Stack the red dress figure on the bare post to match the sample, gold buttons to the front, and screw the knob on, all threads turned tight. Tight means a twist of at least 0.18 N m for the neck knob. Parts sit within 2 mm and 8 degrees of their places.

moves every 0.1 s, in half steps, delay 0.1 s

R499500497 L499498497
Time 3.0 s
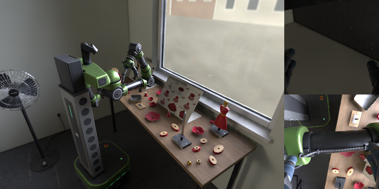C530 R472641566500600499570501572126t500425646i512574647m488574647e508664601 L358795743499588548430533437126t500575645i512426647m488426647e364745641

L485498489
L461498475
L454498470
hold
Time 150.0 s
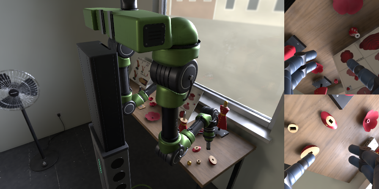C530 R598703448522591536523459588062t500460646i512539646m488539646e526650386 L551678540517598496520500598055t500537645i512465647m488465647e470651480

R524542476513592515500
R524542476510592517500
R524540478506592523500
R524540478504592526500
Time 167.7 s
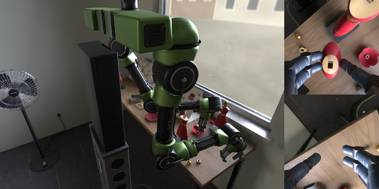C530 R617701417499599517400500494039t500471645i512527647m488528647e518650382 L589684469480598505529501596029t500522644i512476646m488476646e512641470

L450378535493576505500
L440398542490572499500
L427432549485564489500
L421464553480554480500
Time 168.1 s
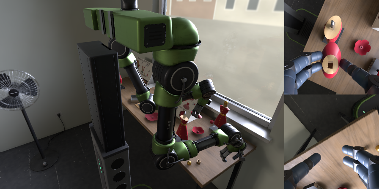C530 R617701417499599517400500494039t500471645i512527647m488528647e518650382 L582662475480597511567506574029t500522644i512476646m488476646e505644473

L423496551478540476500
L434512542480526476500
L455514526486514483500
hold
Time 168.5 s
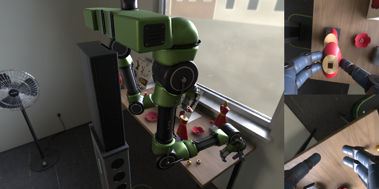C530 R617701417499599517400500494039t500471645i512527647m488528647e518650382 L570659483494600502585504553029t500522644i512476646m488476646e486649479

hold
hold
hold
hold
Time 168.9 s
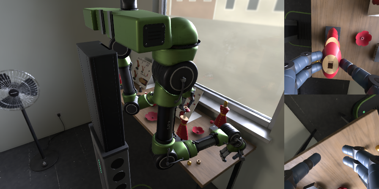C530 R617701417499599517400500494039t500471645i512527647m488528647e518650382 L568660485498600499586502550029t500522644i512476646m488476646e480650480

L496508500500498500500
L496518502
L496528500500498502500
L498532500
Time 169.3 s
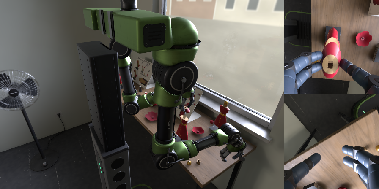C530 R617701417499599517400500494039t500471645i512527647m488528647e518650382 L567662485498600499586502551029t500522644i512476646m488476646e480650480

L498534500
L498540500
L498554500500500498500t500491498i500510498m500510497
L496566500
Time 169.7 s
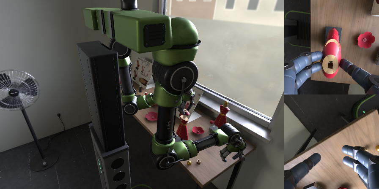C530 R617701417499599517400500494039t500471645i512527647m488528647e518650382 L568668485497600499586503551029t500522644i512476646m488476646e477650480

L496554500
L496534500t500489497m500510498
L498514500
hold
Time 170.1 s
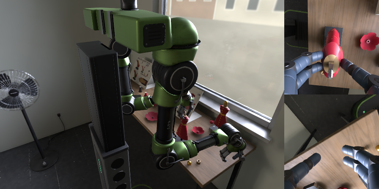C530 R617701417499599517400500494039t500471645i512527647m488528647e518650382 L567677485497600499586503551029t500523644i512477646m488477646e473651480

hold
R479508512498506502500 Lt500491498i500507498m500508498
R457518526494514503500 Lt500497499i500503499m500503499
R432532542489522507500 Lt500501500i500499500m500499500
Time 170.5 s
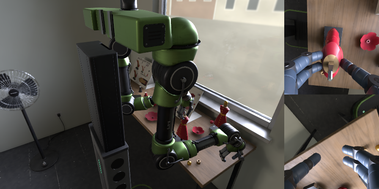C530 R616702418498599516400499496039t500471645i512527647m488528647e517650381 L567677485498600499586503551029t500523644i512476646m488476646e473651480

R417540552487528507500 Lt500502500i500498500m500498500
R408546558487532507500 Lt500503500i500497500m500497500
R406548557487532505500 L496498502t500504500i500496500m500496500
R406550555488532503500 L491482513t500510500i500492500m500492500
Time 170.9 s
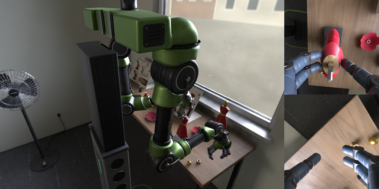C530 R602709426496599509401495512039t500471645i512528647m488528647e514650378 L567678485497600499586503551035t500526645i512473646m488474646e473651480

R409552554488532501500 L481462526
R423552545488528499500 L470438543t500506500
R440548537492522497500 L462426557500498500500t500497501i500503501m500503501
R464534521 L459442576498484498500t500496500i500503500m500503500
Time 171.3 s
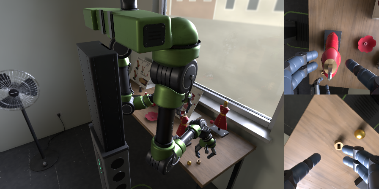C530 R588718435497600502405497530039t500471645i512528647m488528647e516650375 L564671490498600499586503551050t500534645i512467646m488467646e472651480

R481516510498506500500 L461470593498468496500t500498500
R494504503 L462502607497452492500t500497500i500503500m500503500
L465522615497442490500t500492499i500506499m500506499
L465534619495438489500t500498500i500501500m500502500
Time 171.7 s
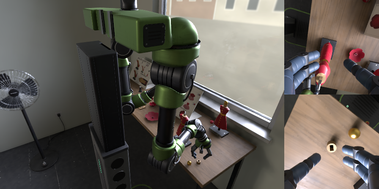C530 R585721437498600501406498534039t500471645i512528647m488528647e517650376 L559666506501600497574501567042t500530645i512471646m488471646e471651480

L467540619495436487500t500501500
L467542619495436487500t500504501m500498501
L467544615497436488500t500502501
L470538604497442488500m500499500
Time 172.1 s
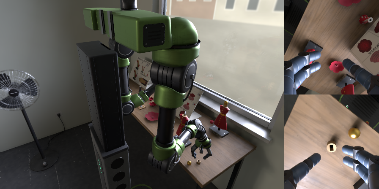C530 R585721437498600501406498534039t500471645i512528647m488528647e517650376 L554673526510599494545501589040t500529645i512471646m488472647e468651479

L476532584499454490500
L485520553499470492500
hold
L497502508
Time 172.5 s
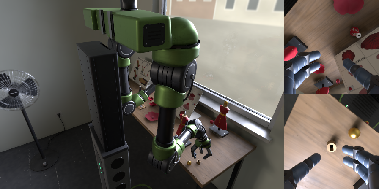C530 R585721437498600501406498534039t500471645i512528647m488528647e517650376 L551678540517598496521501598041t500530646i512471646m488472647e469651480

hold
hold
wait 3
R500500498 L500500496
hold
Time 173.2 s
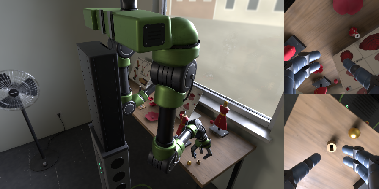C530 R585721437498600501406498534039t500471645i512528647m488528647e517650376 L551678540517598496520500598041t500530646i512471646m488472647e470651480

hold
R500500498
L498498498
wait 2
R500522498t500502500i500498500m500498500
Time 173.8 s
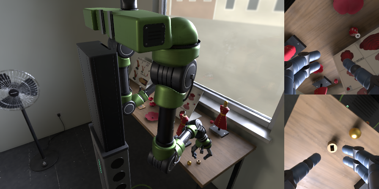C530 R585721437498600501406498534039t500471645i512528647m488528647e517650376 L551678540517598496520500598041t500530646i512471646m488472647e469651480

R500544496502500500500t500506499i500494499m500495499
R500556496t500503500i500497500m500498500
R500552496t500499500i500501500
R500536498i500502500
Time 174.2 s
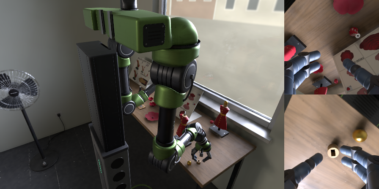C530 R585728437497600501406497534032t500475645i512524646m488525646e518650377 L551678540517598496520500598041t500530646i512471646m488472647e469651480

R498522498500500500500t500499500i500499500
R496510500t500501500i500499500m500499500
hold
R496500500
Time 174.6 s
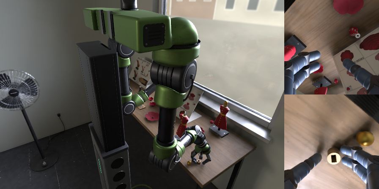C530 R585732437497600501406497534034t500474645i512524647m488525646e519650378 L551678540517598496520500598041t500530646i512471646m488472647e469651480

hold
Rt500507500i500492500m500492500
Rt500511500i500488500m500488500
Rt500511500i500488500m500488500
Rt500501500i500498500m500499500
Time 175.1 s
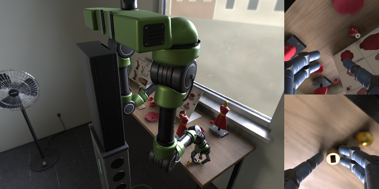C530 R585732437497600501406497534022t500479645i512519647m488519647e519650378 L551678540517598496520500598041t500530646i512471646m488472647e469651480

Rt500505498i500496498m500497498
Rt500510495i500493496m500493496
Rt500513494i500490496m500490496
Rt500512495
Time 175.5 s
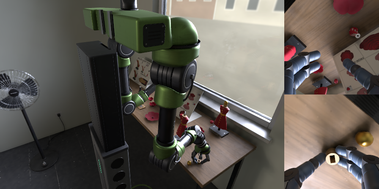C530 R585732437497600501406497534016t500483645i512516646m488516646e519650378 L551678540517598496520500598041t500530646i512471646m488472647e469651480

Ri500490496
hold
hold
R495470508500494500500
R491438515500488502500
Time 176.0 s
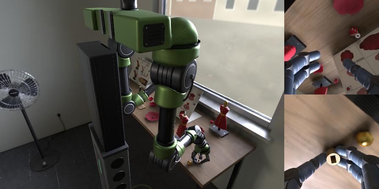C530 R585732437497600501406497534014t500484644i512516646m488515645e519650378 L551678540517598496520500598041t500530646i512471646m488472647e469651480

R483400531500480502500
R478378540500472504500
R473366550499466506500
R471362555499460506500
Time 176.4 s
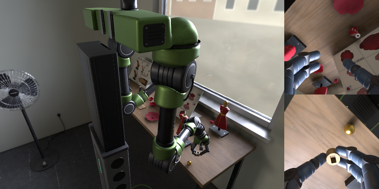C530 R583716442496600501402496522014t500484644i512515646m488514645e518650376 L551678540517598496520500598041t500530646i512471646m488472647e469651480

R470362559499458506500
R468362561499458506500
R468364563501456506500
R467366567501456506500
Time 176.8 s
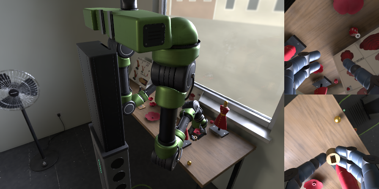C530 R578692452493600499400493498014t500484644i512515646m488515646e520650379 L551678540517598496520500598041t500530646i512471646m488472647e469651480

R467370571503456506500
R464374579504456504500
R463388591504458500500
R462404603502462496500
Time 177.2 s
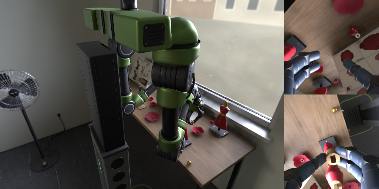C530 R573670465491600499405491472014t500484644i512515646m488515646e526650389 L551678540517598496520500598041t500530646i512471646m488472647e469651480

R466438603503472494500
R471470592501482494500
R480492560500492496500
hold
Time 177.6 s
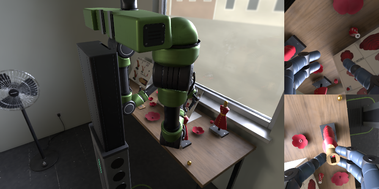C530 R568661482494600498410494457014t500484644i512515646m488515646e531648405 L551678540517598496520500598041t500530646i512471646m488472647e469651480

R495500506502500498500
hold
hold
hold
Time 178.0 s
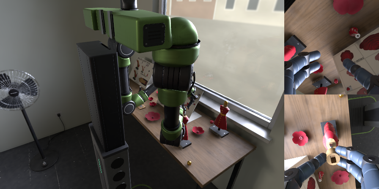C530 R567661485495600498410495456014t500484644i512515646m488515646e531647407 L551678540517598496520500598041t500530646i512471646m488472647e469651479

hold
hold
R500498496
hold
R500498496
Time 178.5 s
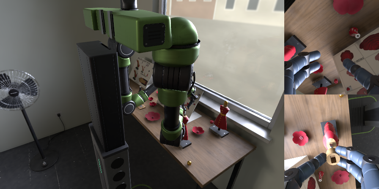C530 R567661485495600498410495456014t500484644i512515646m488515646e531647407 L551678540517598496520500598041t500530646i512471646m488472647e469651479

hold
hold
R498506498500502502500
R498516498498504504500
R498524498
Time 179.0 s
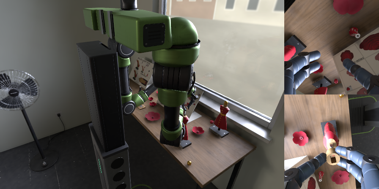C530 R568661485495600498410495457014t500484644i512515646m488515646e531647407 L551678540517598496520500598041t500530646i512471646m488472647e469651479

R498530498
R498534498
R498538498
R498536498
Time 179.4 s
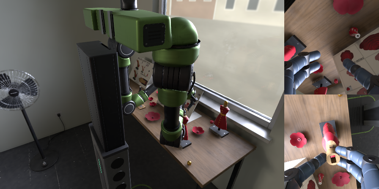C530 R567666485494600497409493458014t500484644i512515646m488515646e531648406 L551678540517598496520500598041t500530646i512471646m488472647e469651479

R498532498
R500524498
R500516498t500510497i500489496
R498508498
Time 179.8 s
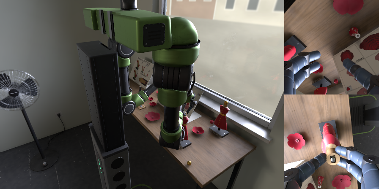C530 R567671485494600497410493458014t500484644i512515646m488515646e530648403 L551678540517598496520500598041t500530646i512471646m488472647e469651479

hold
R498500498
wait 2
Rt500505498i500494498m500496499
Rt500500499i500499500m500499500
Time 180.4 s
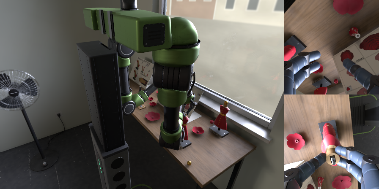C530 R567673485494600497409493458014t500484644i512515646m488515646e530648403 L551678540517598496520500598041t500530646i512471646m488472647e469651480

Rt500498500i500502500m500502500
Rt500498500i500503500m500503500
Rt500497500i500503500m500504500
hold
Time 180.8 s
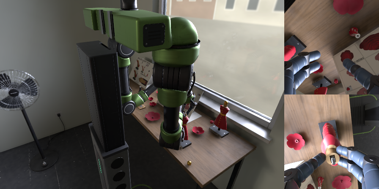C530 R567673485494600497409493458019t500481644i512518646m488517646e530648403 L551678540517598496520500598041t500530646i512471646m488472647e469651480

Ri500503500
Rt500499501m500502500
R501490492t500494501i500507500m500507500 L498504484500498502500
R504474484t500494501 L492512455496496502500
R510450475 L487522420492492503500
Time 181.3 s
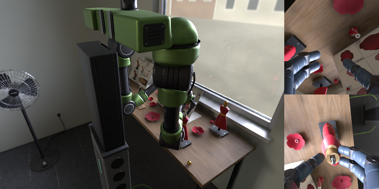C530 R567672485494600497410493458026t500478645i512522646m488521646e530648403 L551678540517598496520500598041t500530646i512471646m488472647e469651479

R513428465 L483532388485488505500
R525420452502506500500t500509500i500491500m500492500 L482538368484484504500
R539428431502518498500t500512500i500488500m500489500 L483542358482482504500
R556444413504530498500t500512500i500488500m500489500 L486544356482480504500
